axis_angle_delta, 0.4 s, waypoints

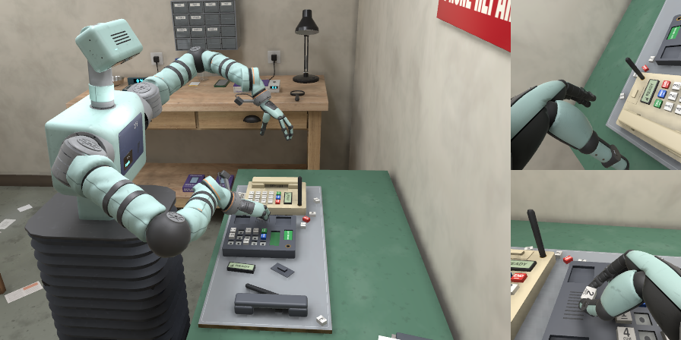R 466 -22 68, 20 63 -75, 95 -31 0, 8, tips 13 24 104, 13 51 105, 6 38 53. L 492 253 216, 0 0 -100, -91 42 0, 81, tips 13 10 103, 18 -89 104, 3 -90 105. Base. Camera 577 -1141 756, -10 90 -43, 99 10 -3

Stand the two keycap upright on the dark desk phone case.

right position: -0.1 1.3 -1.7; rotation: 0.83 -0.25 0.50 3.9; gripper: 0.0; thumb: 0.1 1.0 -0.3; index: 0.2 -0.9 -0.3; middle: 0.0 0.0 -0.1
left position: 0.0 0.0 0.0
base: 0.0 0.0 0.0
